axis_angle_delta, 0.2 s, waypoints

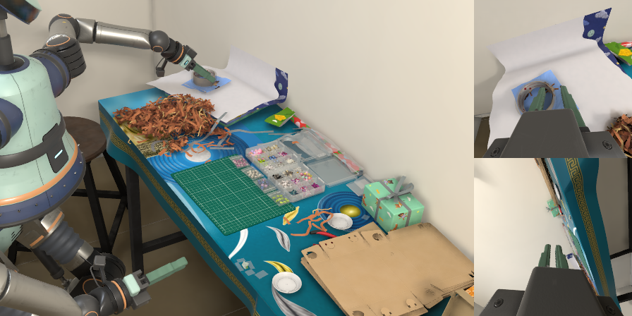R 512 -174 832, 59 81 1, -40 30 -87, 9. L 300 711 827, 57 49 -66, 64 -77 -1, 32. Camera 868 -1152 1808, -20 81 -56, 96 26 4

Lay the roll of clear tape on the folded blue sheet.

right position: 0.0 0.0 0.0; gripper: 1.0
left position: -0.2 -0.1 2.9; rotation: -0.44 0.66 0.60 0.1
